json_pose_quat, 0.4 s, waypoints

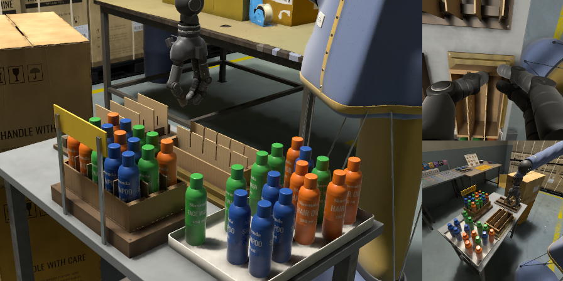R 621 160 168, 0 0 -100, -86 -50 0, 13, tips 0 -18 176, 15 17 178, -15 17 178. Base. Camera 917 1640 706, -22 -89 -40, -97 23 3
{"arm": {"position": [0.621, 0.160, 0.168], "rotation": [0.001, 0.867, -0.498, -0.002], "gripper": 0.013, "thumb": [0.000, -0.018, 0.176], "index": [0.015, 0.017, 0.178], "middle": [-0.015, 0.017, 0.178]}, "base": [0.000, 0.000, 0.000]}

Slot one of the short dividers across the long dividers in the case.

{"arm": {"position": [0.691, 0.014, 0.156], "rotation": [0.004, 0.867, -0.498, 0.000], "thumb": [0.000, -0.019, 0.176], "index": [0.015, 0.016, 0.178]}}
